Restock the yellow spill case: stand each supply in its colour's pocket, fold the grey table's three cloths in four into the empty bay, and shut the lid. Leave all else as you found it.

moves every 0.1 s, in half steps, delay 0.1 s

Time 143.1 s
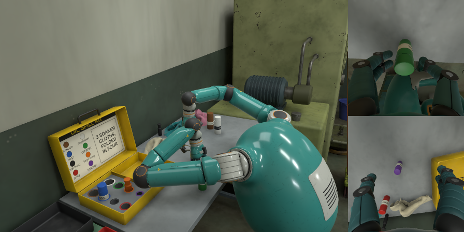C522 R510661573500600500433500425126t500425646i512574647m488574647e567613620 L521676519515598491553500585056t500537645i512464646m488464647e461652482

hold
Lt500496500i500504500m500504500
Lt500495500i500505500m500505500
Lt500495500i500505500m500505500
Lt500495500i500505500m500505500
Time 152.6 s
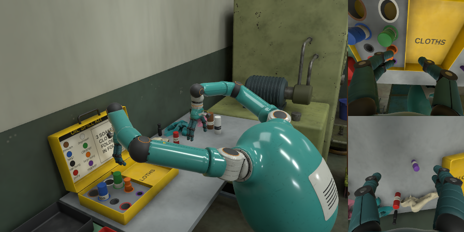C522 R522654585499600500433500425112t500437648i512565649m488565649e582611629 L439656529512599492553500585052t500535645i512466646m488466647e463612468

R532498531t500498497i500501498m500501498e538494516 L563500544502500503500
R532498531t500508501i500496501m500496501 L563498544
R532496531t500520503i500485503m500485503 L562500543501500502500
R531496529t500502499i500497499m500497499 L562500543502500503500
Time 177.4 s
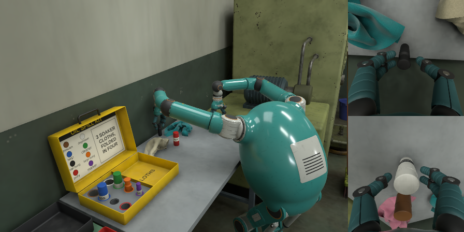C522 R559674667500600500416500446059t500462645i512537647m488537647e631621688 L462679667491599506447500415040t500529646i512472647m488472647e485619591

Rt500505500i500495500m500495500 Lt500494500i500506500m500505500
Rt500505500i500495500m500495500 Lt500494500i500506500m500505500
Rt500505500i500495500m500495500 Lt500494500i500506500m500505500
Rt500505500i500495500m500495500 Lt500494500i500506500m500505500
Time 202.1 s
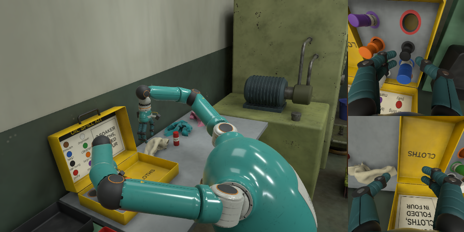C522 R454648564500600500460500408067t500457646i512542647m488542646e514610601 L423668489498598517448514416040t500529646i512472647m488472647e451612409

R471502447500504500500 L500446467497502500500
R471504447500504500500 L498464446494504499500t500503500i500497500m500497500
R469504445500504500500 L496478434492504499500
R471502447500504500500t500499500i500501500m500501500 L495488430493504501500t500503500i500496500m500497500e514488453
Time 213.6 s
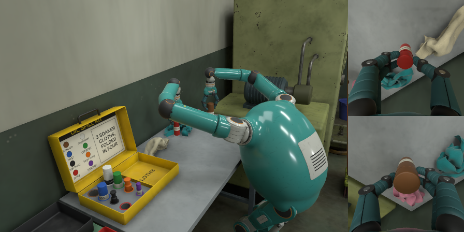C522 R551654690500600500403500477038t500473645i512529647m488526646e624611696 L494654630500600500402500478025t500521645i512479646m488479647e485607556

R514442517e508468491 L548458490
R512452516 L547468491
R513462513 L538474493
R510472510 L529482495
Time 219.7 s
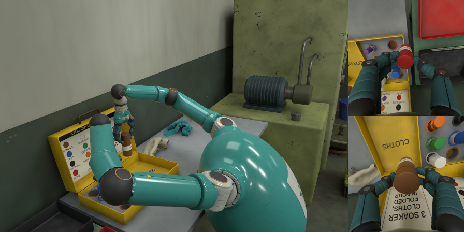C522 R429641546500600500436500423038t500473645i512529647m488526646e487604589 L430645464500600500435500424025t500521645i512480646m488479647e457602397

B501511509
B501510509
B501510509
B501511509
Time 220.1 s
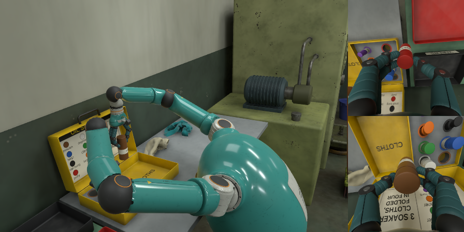C522 R427641539500600500438500422038t500473645i512529647m488526646e483604583 L429645457500600500436500423025t500521645i512480646m488479647e458602390

B501511509
B501510508
B501509508
B500509508
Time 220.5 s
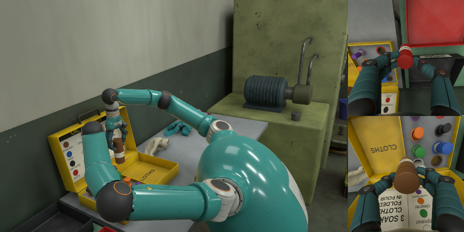C522 R424641531500600500440500420038t500473645i512529647m488526646e479604577 L428645449500600500439500421025t500521645i512480646m488479647e459602383

B500509508
B501508507
B501507506
B501507505
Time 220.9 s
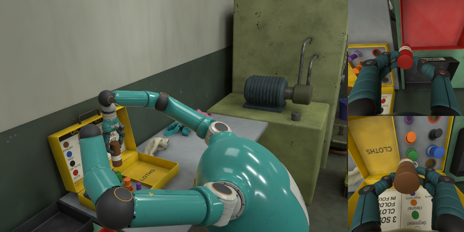C522 R422641524500600500442500419038t500473645i512529647m488526646e476604572 L428645442500600500440500420025t500521645i512480646m488479647e460602377

B501506505
B500505505
B500504504
B500504503
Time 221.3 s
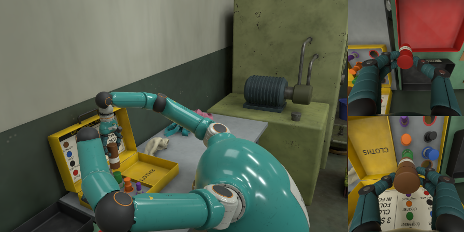C522 R421641521500600500443500418038t500473645i512529647m488526646e474604568 L428645439500600500441500419025t500521645i512480646m488479647e461602374

hold
B500502501
hold
hold
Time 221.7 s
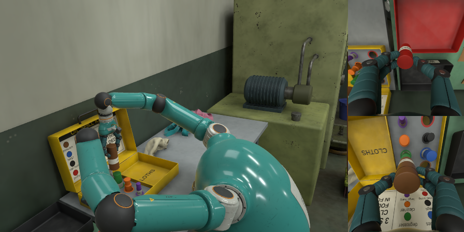C522 R420641519500600500443500418038t500473645i512529647m488526646e474604567 L428645437500600500442500419025t500521645i512480646m488479647e461602372

hold
hold
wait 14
R495500494
R487502487
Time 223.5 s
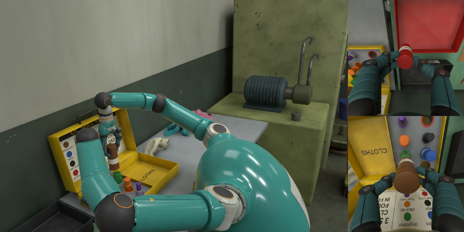C522 R420641519500600500443500418038t500473645i512529647m488526646e473605566 L428645438500600500442500419025t500521645i512480646m488479647e461602372

R479504481500498500500
R473506475500496500500
R468508469
R463510463501498502500
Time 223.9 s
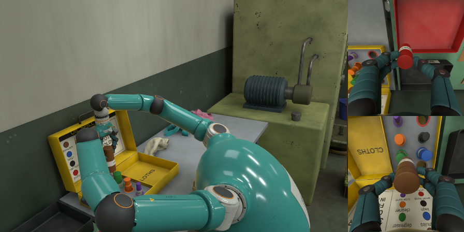C522 R415642514501600500444500417038t500473645i512529647m488526646e469605559 L428645438500600500442500419025t500521645i512480646m488479647e461602373

R460510463500496503500
R458510467498496501500
R456510476500496500500
R453512486
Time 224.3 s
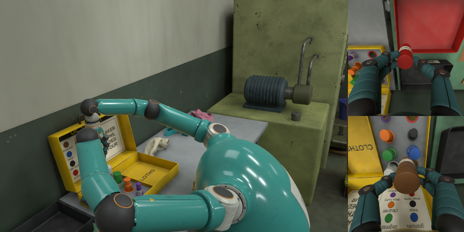C522 R406645507501600500446500416038t500473645i512529647m488526646e464607547 L428645437500600500442500419025t500521645i512480646m488479647e461602373

R458520498
R465530507
R479542509
R492548503
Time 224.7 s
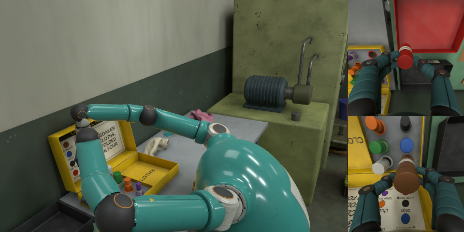C522 R398650507501600500447500415038t500473645i512529647m488526646e462611540 L428645437500600500442500419025t500521645i512480646m488479647e461602373

R500546500e498518520
R500536500e504510518
R500526500
R500518500
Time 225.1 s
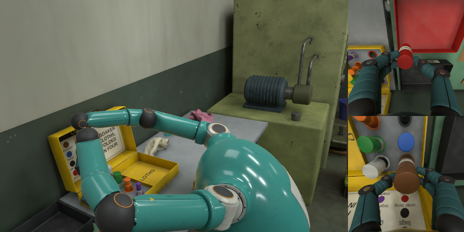C522 R397660507500600500447500415038t500473645i512529647m488526646e461615544 L428645438500600500442500419025t500521645i512480646m488479647e461602372

hold
Lt500485495m500514495
hold
hold
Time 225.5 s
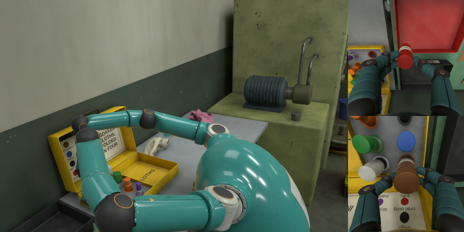C522 R397661507500600500447500415038t500473645i512529647m488526646e461615544 L428645438500600500442500419025t500521645i512480646m488479647e461602372

R500504500
R500508500
R498514501499500498500
R498518501
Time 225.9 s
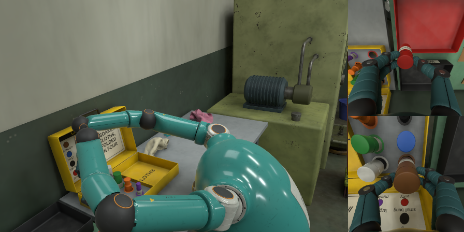C522 R397662507500600500447500415038t500473645i512529647m488526646e461616544 L428645437500600500442500419025t500521645i512480646m488479646e461602372

R500522500
R500522500
R500524500
R500524500
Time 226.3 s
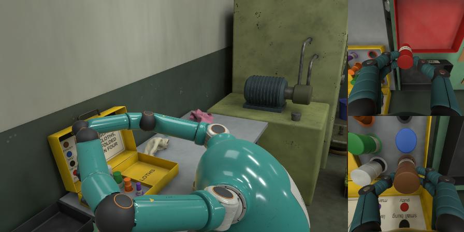C522 R397667507501600500447500415038t500473645i512529647m488526646e460619545 L428645438500600500442500419025t500521645i512480646m488479646e461602372

R501520502
R500516500
R500512500
R500508500
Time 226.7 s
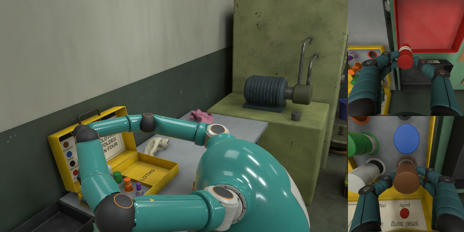C522 R397672507501600500447500415038t500473645i512529647m488526646e460621546 L428645438500600500442500419025t500521645i512480646m488479646e461602372

R500504500
hold
hold
hold
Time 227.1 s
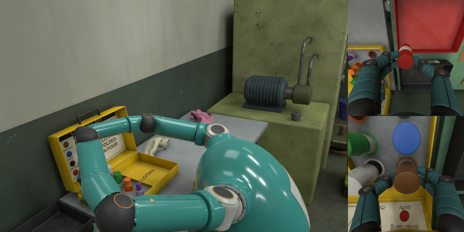C522 R397673507501600500447500415038t500473645i512529647m488526646e460621546 L428645438500600500442500419025t500521645i512480646m488479646e461602372

Rt500508498i500493499m500494499
Rt500499500i500499500m500499500
Rt500499500i500501500m500501500
Rt500498500i500503500m500503500
Rt500497500i500504500m500504500
Rt500492500i500508500m500508500
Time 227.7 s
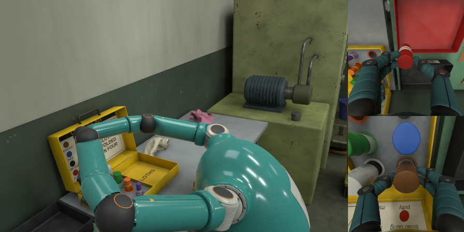C522 R397673507501600500447500415043t500470646i512531647m488528647e460621546 L428645438500600500442500419025t500521645i512480646m488479646e461602372

Ri500506500m500508500
hold
Ri500501500
hold
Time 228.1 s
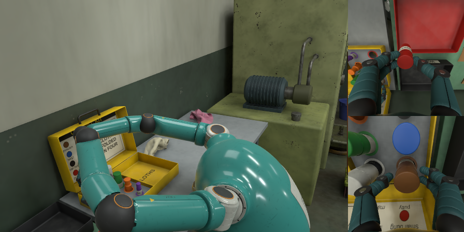C522 R397673507501600500447500415058t500462646i512537647m488537647e460621546 L428645438500600500442500419025t500521645i512480646m488479646e461602372

hold
hold
R500490500 L501500504
R500478500 L503500510
R500462500 L506502518
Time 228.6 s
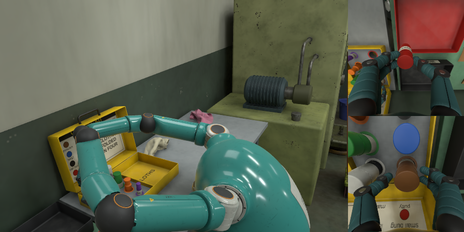C522 R397669507501600500447500415058t500462646i512537647m488537647e460620546 L428645439500600500442500419025t500521645i512480646m488479646e461602373

R500450500 L509502524
R501440502 L508502529
R507436505 L509504534
R519446518500498500500e512468518 L509504534
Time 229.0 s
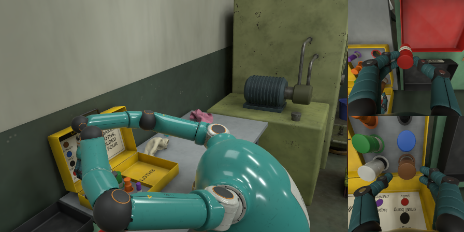C522 R398658508501600500447500415058t500462646i512537647m488537647e461615544 L430646445500600500442500419025t500522645i512480646m488479646e459602377

R534460534500496500500e520472551 L509504534
R546478545500494500500e527480573 L507504535500498500500
R550492547500494500500e527494576 L507504535
R551494549500494500500e530496573 L506500536500498500500
